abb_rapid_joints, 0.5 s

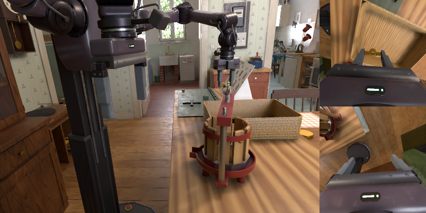R joints -16 123 16 122 -70 24 135, 392 -349 337, 0 0 -100, 0 -100 0, 110. L joints 106 55 -117 92 -76 9 71, 504 329 234, 0 0 -100, 82 57 0, 47. Torso joints 912. Base. Camera 616 -664 447, -41 86 -31, 91 41 -6
T_ROB_R: MoveAbsJ [-16.2,122.7,15.6,121.5,-69.7,24.4,135.2], vmax, fine, tool0;
T_ROB_R: g_MoveTo 110.0;
T_ROB_L: MoveAbsJ [106.1,54.5,-117.4,92.3,-75.6,8.7,71.1], vmax, fine, tool0;
T_ROB_L: g_MoveTo 46.8;
Set_torso [912.0];
Set_base [0.0,0.0,0.0];

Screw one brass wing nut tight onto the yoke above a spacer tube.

T_ROB_R: MoveAbsJ [-16.1,122.6,15.5,121.6,-69.8,24.3,135.1], vmax, fine, tool0;
T_ROB_L: MoveAbsJ [114.5,33.3,-119.8,90.9,-74.0,20.0,89.1], vmax, fine, tool0;
T_ROB_L: g_MoveTo 37.2;
Set_base [0.1,0.1,0.0];
